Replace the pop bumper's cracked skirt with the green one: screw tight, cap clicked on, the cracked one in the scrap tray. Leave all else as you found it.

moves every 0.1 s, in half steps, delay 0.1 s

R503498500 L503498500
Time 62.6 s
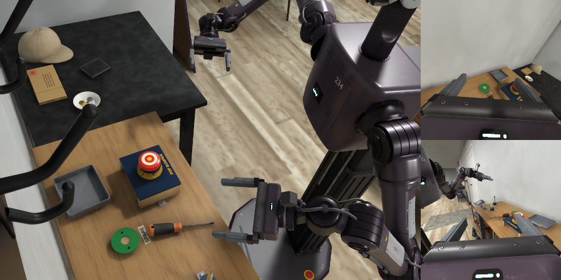C550 R527698489504507400400497496110e596645568 L529678347406529519515484598110e646710334

B503497502
B509488507
L500500500 B518477514
B527466521
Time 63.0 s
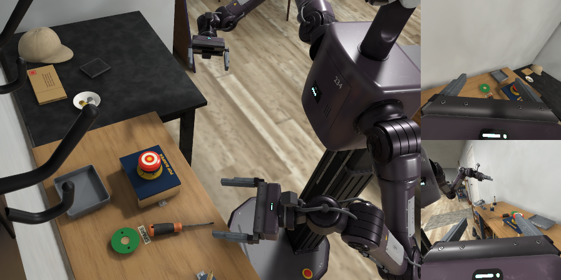C550 R524697489505507400400497494110e592645569 L528678347406529518514484598110e645709335

B533459525
B536455527
B537454528
B535456527
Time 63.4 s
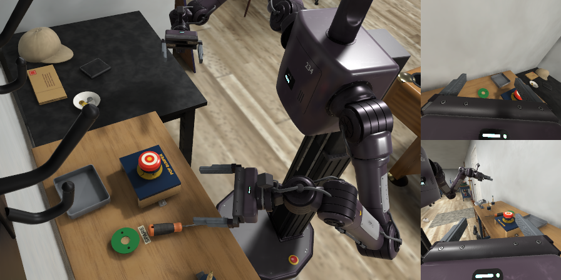C550 R501698496513507401401497487110e567645579 L516678355405530511506484599110e636709349

B530462524
B524471519
B516481512
B506492505
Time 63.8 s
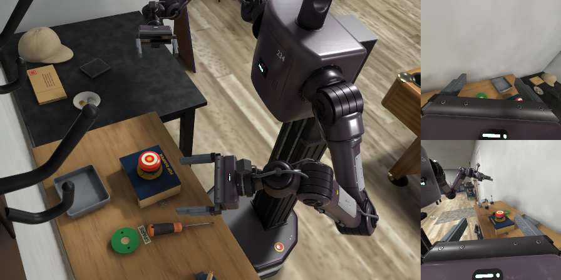C550 R482698499520507402402497480110e540645587 L506678359405530504499484599110e626710363

hold
hold
hold
hold
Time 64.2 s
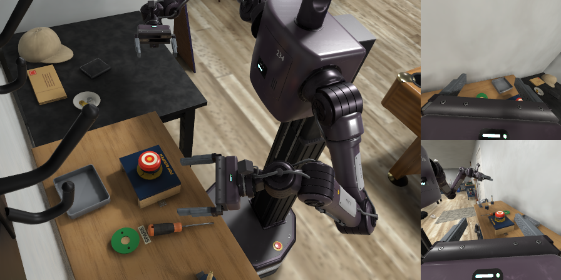C550 R483697499520507402402497479110e537644588 L508678358404529504499484599110e625710365

hold
hold
hold
hold
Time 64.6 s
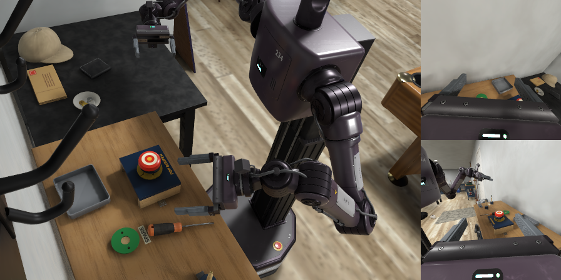C550 R481698499520507402402497479110e537645588 L506678359405529504499484599110e625709365

hold
R503500494503502500500 L503502500
R502502486504504498482 L501506501500500497460
R506508467511510497500 L506518503500498494500
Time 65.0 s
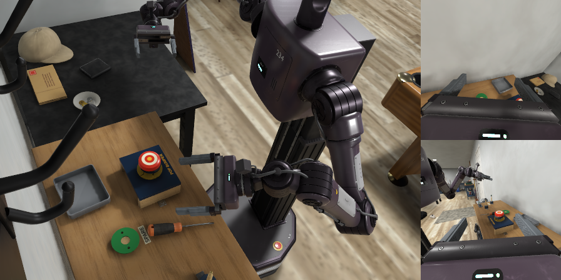C550 R482698498519508402402498480110e537644588 L507678359405530504499484599110e625710365

R511514445518516495500 L510532507498498490500
R514516430524520495500 L514548511498496484500
R514518425525522494500 L517562514498496479500
R514520425525524494500 L517570517498496479500
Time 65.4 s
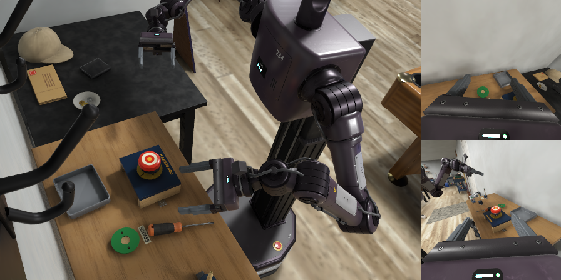C550 R484701485508521403400503493092e537640587 L508687361408539501495485599085e627709365

R514522425527524495500 L517572517498496479500
R515522426528522494500 L519574518498494476500
R515520426527522492500 L519576518497494475500
R514520425528524494500 L519574518498496476500
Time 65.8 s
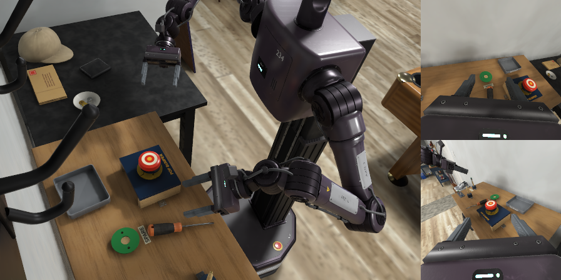C550 R486706469493540409401508511092e535643587 L512703365416554497489488599070e631708366

R515520423528526494500 L519572518498496476500
R514520428528526494500e431654451 L520574516498494476500e497492492
R514520430528524494500e414648416 L520576516498494476500e493494490
R515520429528522494500e402624379 L519572518498496476500e488494486
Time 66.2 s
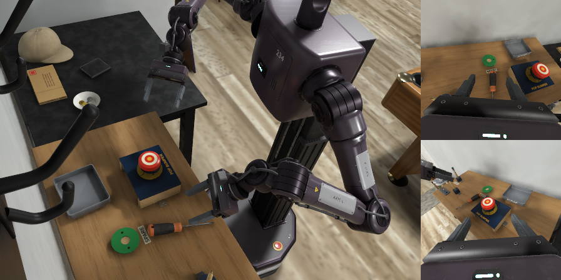C550 R489711452480558421405509531092e524669582 L516720368427568493483492598070e632706365

R517522427528522494500e396588351 L519570518498496476500e489478473
R519520427528522494500e394536336 L520568516499496477500e489468465
R521518429527522495500e401488331 L522566515498496479500e481482474
R518516434525522497500e417452341 L517552514497496483500
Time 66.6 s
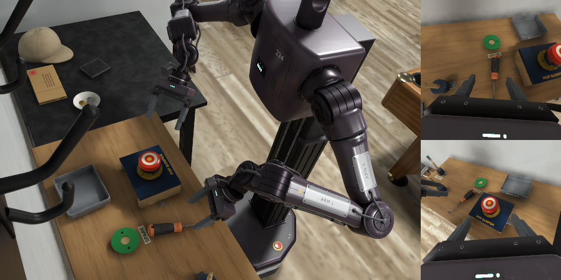C550 R492715436472574439412506547092e502688552 L519736372441580490479497598070e630702360

R516512446523518497500e437420366 L512536511498496487500
R510506466514512497500e464428416 L507520510e486498492
R507502487507508498500e485458461 L504508507500500497500e495488487
R504500501e494484489 L504500507
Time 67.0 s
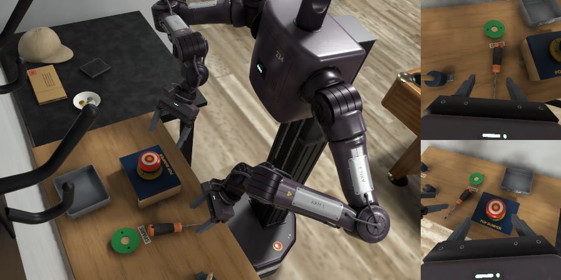C550 R495718425467582453418500558092e489675524 L521743373448584488477500597070e627702358

hold
hold
hold
hold
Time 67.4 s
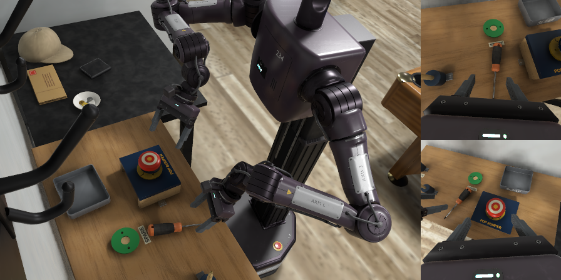C550 R495718425466582454419500558092e488672523 L521743374448585488477500597070e627700357

hold
hold
R504496504 L503496503
hold
L503498503
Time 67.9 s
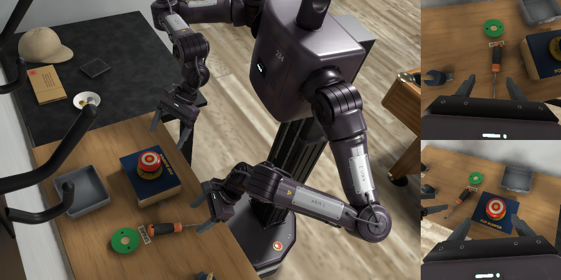C550 R495718425466582454419500558092e488672522 L522743374448585488477500597070e627700357

hold
hold
R496506502500500500494e500494503 L493506504500500500486
R487516499500502500500e499492507 L483514506
R474532492500504500500e497490509 L468528508500502500500
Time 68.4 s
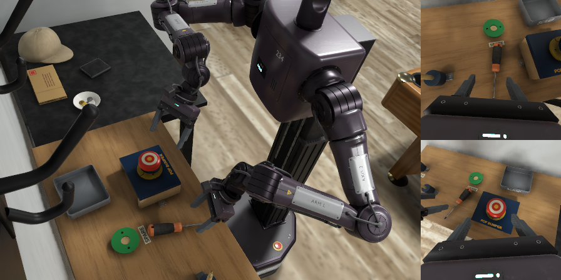C550 R495718425466582454419500558092e488672522 L521744374448585488477500597070e626701357

R464544485499504499500e499484507 L455542510
R464548483499504499500 L454548508
R471546481 L460546504
R480544481 L470544499
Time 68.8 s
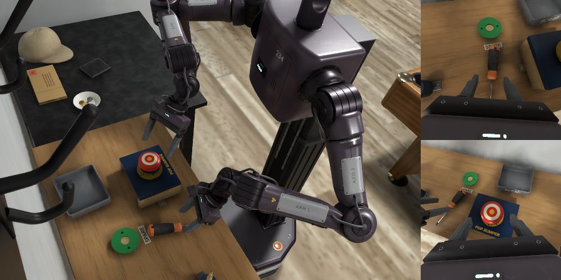C550 R488727422465582455421500561086e488670523 L512752376448585489478500598056e620707361

R485538481 L476540496
R493526487 L483528498
R497512494 L490514499
R499504499 L497504500
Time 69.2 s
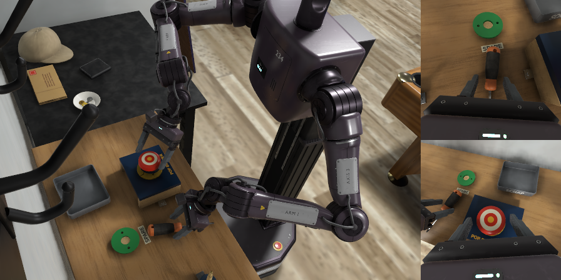C550 R484736418466582455421500561086e488674521 L506761375448585489478500598056e618710362

L500500503
hold
R502498504500500500460 L501498501500500500460
R500498503500500500460 L501498501500500500460
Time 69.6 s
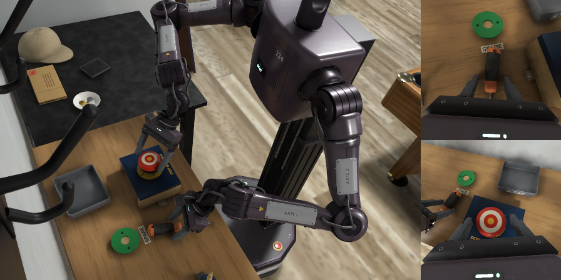C550 R484737417466582455421500561086e489675521 L506762375448585489478500598056e618710362

R501498501500500500460 L501498501500500500460
R501498501500500500460 L501498501500500500460
R500498503500500500460 L501498501500500500462
R500498503500500500490
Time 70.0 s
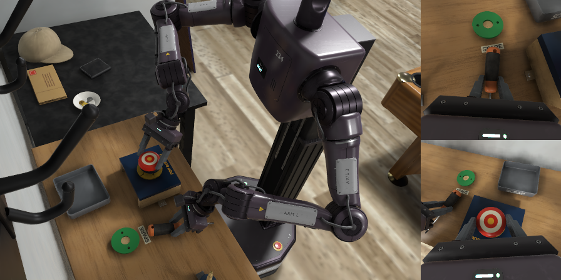C550 R484737417466582455421500561067e489675521 L506762375448585489478500598029e618710362

R500498503500500500490
R500498503500500500490
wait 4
R500496503 L500494503
R500494503 L500488503
R500486503 L501476501
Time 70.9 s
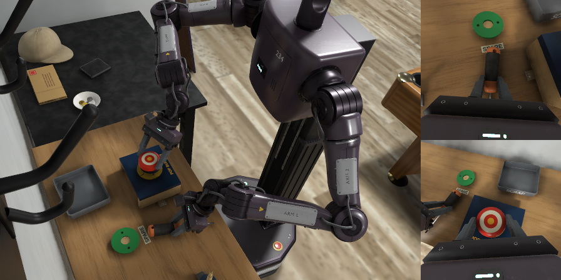C550 R484737417466583455421500561066e489674521 L506762375448585489478500598028e617710362

R500478503 L503466503
R500466503 L502458504e483506503
R503456503 L503454506e477508503
R504468504 L502458504e475506501
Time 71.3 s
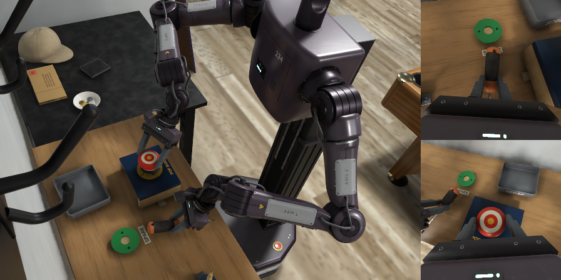C550 R483733417466583455421500561066e488673521 L506755374448585489478500598028e616710362

R501468501 L500464500e474504498
R501474499 L500474500e477502498
R503486500 L501484501
hold
